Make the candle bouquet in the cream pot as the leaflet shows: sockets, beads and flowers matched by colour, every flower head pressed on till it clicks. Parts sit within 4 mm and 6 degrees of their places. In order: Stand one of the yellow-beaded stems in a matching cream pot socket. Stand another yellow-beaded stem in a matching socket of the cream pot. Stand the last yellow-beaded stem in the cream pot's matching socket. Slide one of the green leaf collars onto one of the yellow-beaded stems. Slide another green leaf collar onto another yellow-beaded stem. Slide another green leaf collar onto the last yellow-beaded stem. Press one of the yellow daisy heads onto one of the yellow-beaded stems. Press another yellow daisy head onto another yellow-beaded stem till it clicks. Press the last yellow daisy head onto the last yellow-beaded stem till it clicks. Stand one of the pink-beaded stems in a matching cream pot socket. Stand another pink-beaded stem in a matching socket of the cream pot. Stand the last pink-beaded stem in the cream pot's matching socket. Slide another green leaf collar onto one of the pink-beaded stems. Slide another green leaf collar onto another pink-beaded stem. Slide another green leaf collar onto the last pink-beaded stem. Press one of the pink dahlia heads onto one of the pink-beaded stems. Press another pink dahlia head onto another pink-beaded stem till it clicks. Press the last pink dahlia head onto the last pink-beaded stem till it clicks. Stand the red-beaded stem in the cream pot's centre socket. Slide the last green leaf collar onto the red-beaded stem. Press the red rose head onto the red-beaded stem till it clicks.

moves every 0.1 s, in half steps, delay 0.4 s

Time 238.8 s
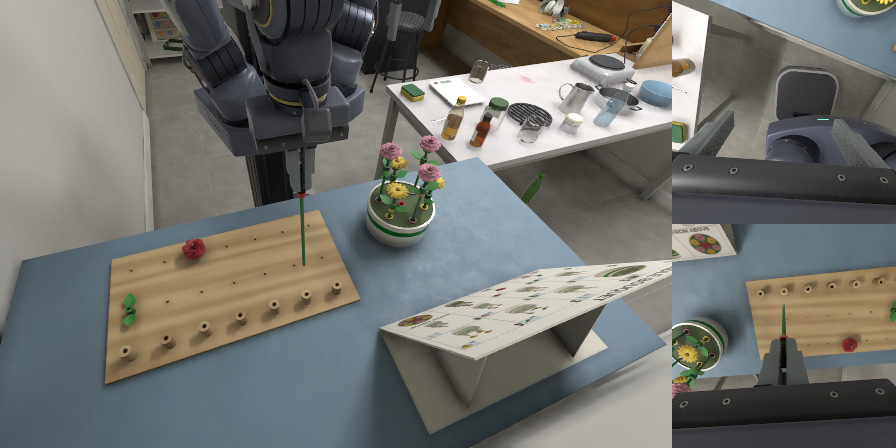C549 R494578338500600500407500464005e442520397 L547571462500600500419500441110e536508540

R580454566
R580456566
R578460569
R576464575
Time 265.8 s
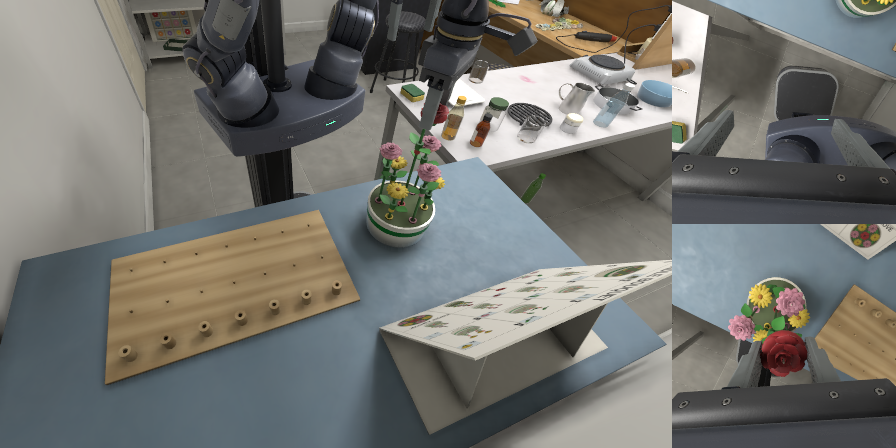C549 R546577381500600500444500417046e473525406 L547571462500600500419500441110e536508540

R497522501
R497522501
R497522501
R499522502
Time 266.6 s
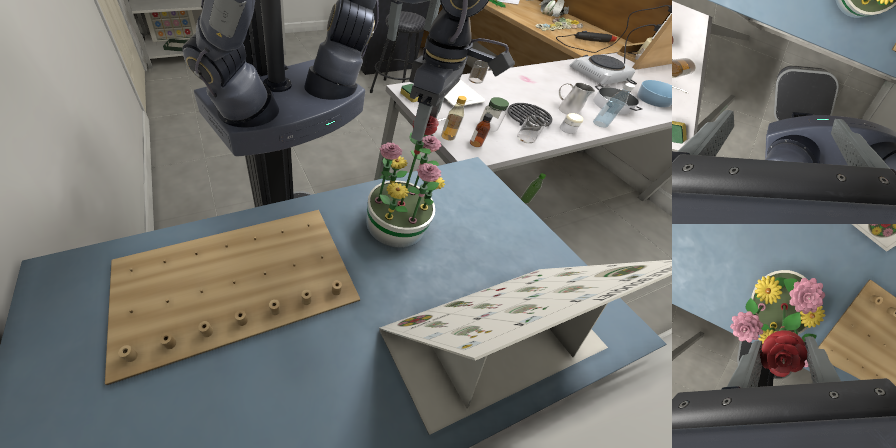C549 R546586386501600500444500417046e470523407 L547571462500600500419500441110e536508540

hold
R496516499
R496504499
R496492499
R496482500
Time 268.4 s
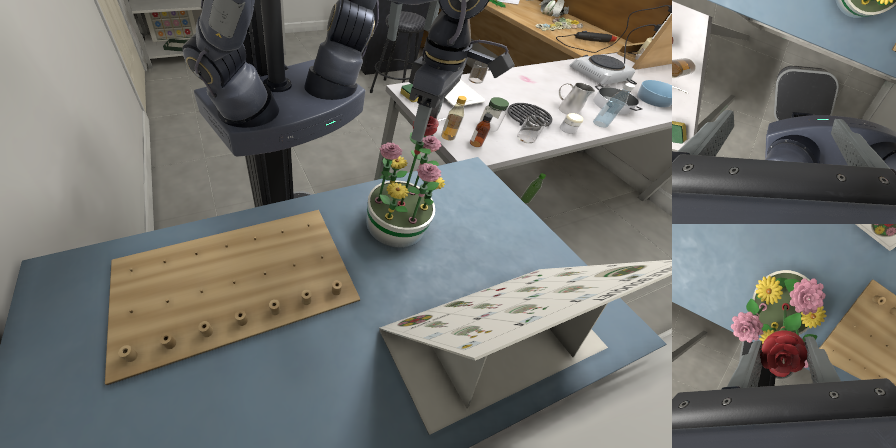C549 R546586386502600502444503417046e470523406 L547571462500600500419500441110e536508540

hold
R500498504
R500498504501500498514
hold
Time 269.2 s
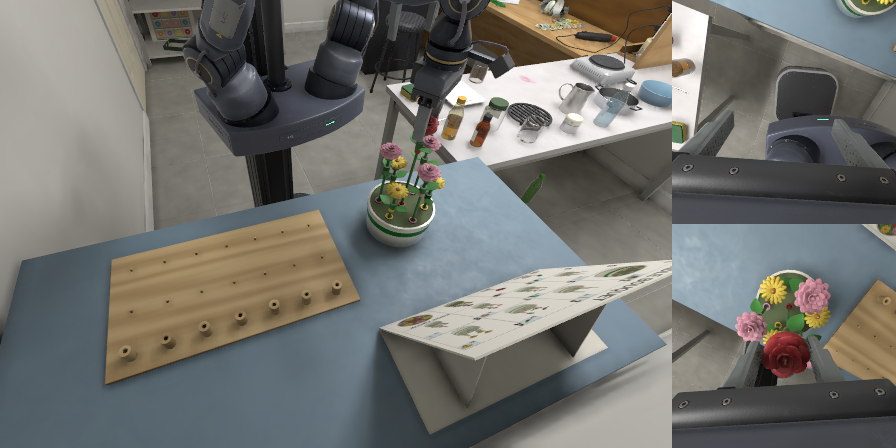C549 R547587387503600503444504417052e470523406 L547571462500600500419500441110e536508540

R496474500497500501500
R497456501497500503500
R495446502497500503500
R484444507497500503500
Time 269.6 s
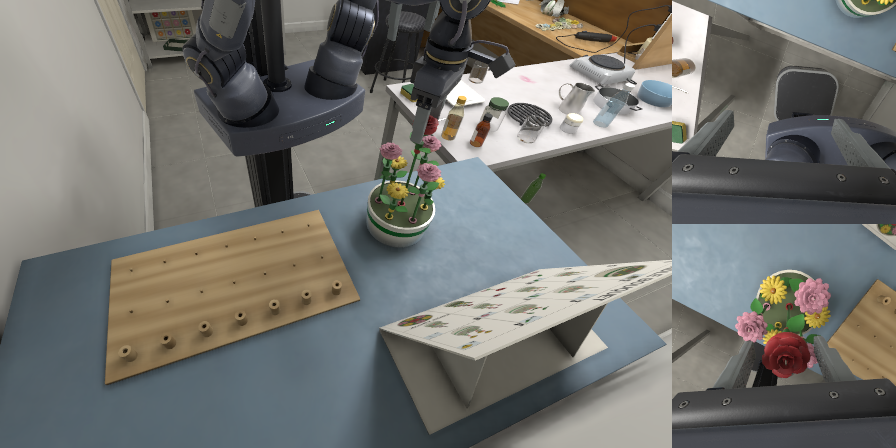C549 R547586387502600503444504417066e470523406 L547571462500600500419500441110e536508540

R471446512497500501540
R469460514
R474474511
hold
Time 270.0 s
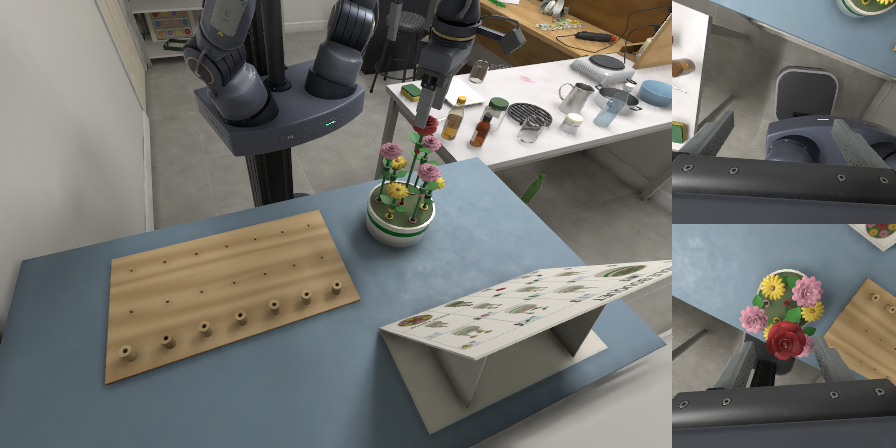C549 R546577387501600501445501417066e471522408 L547571462500600500419500441110e536508540

R494498504
hold
R497498501
hold
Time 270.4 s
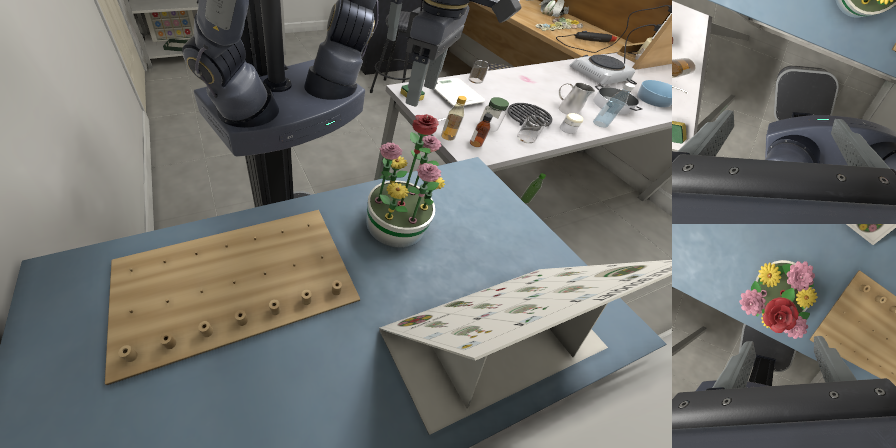C549 R541569389501600500445500417068e466518410 L547571462500600500419500441110e536508540

hold
R492496514500500500505
R485492533
R473486563
R466484588
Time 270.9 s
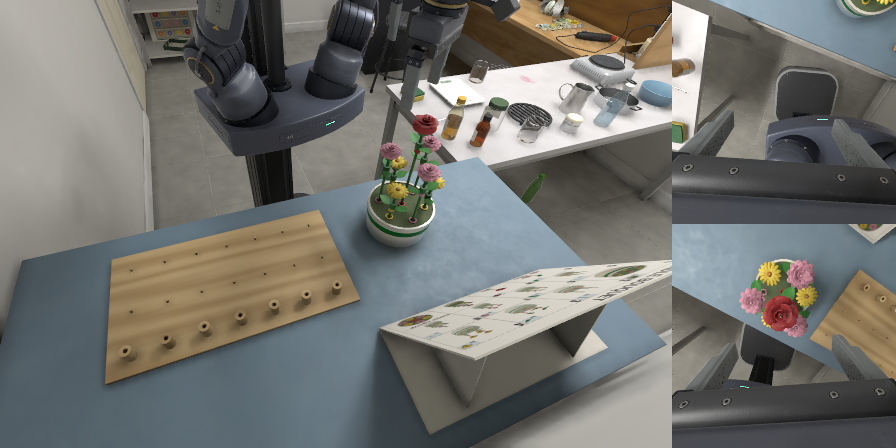C549 R541570389500600500445500417106e465518410 L547571462500600500419500441110e536508540

R463482595
R462482591e461476523
R472486571
R481492544
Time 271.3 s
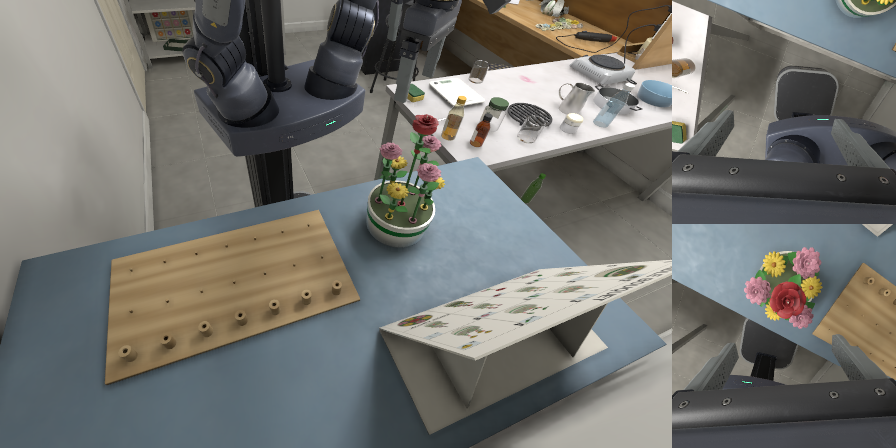C549 R538568396500600500445500417110e461515413 L547571462500600500419500441110e536508540

R489494522
hold
hold
hold
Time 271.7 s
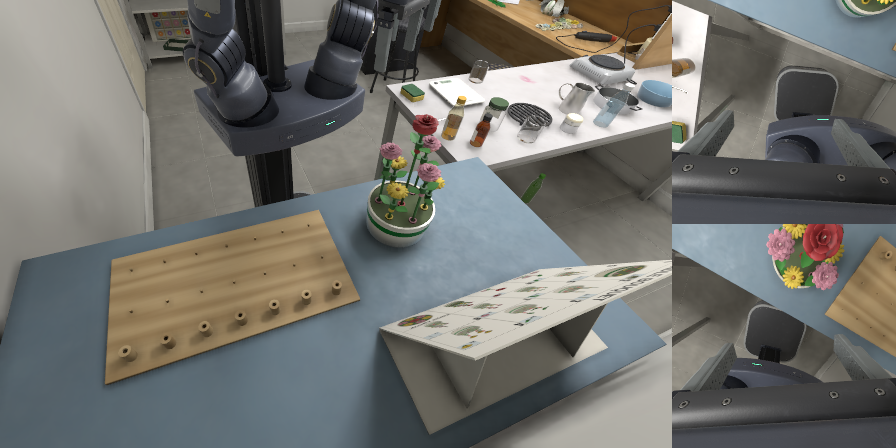C549 R531565415500600500444500417110e453509418 L547571462500600500419500441110e536508539

R497500501
hold
hold
hold
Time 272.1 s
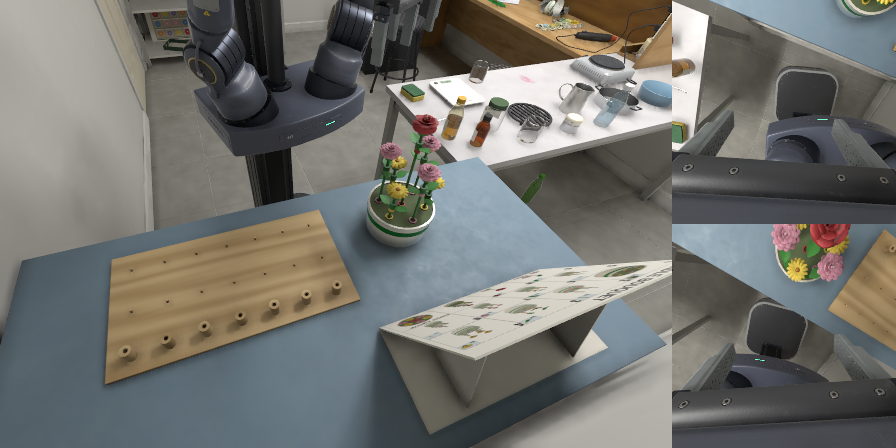C549 R530564417500600500445500417110e452508419 L547571462500600500419500441110e536508539

hold
hold
hold
hold
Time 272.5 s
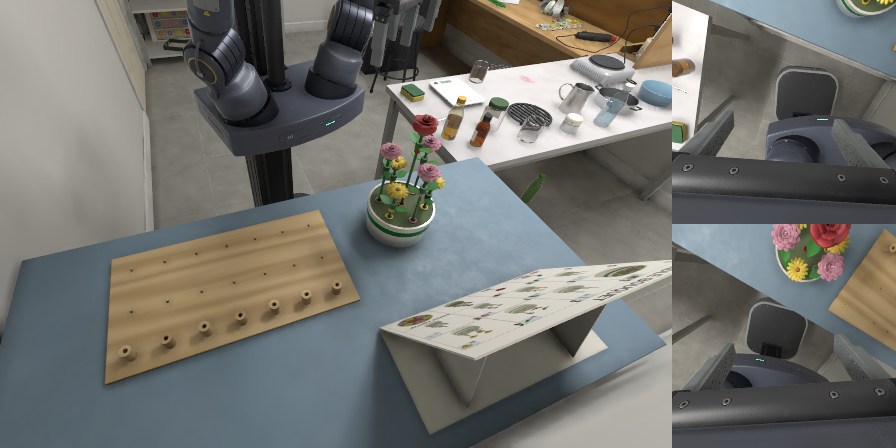C549 R530565417500600500445500417110e452508419 L547571462500600500419500441110e536508539

hold
hold
hold
hold
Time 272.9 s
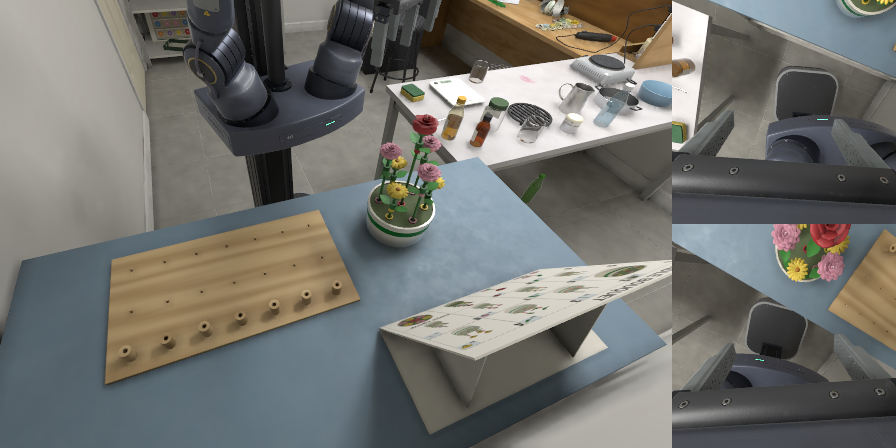C549 R530565417500600500445500417110e452508419 L547571462500600500419500441110e536508539

done
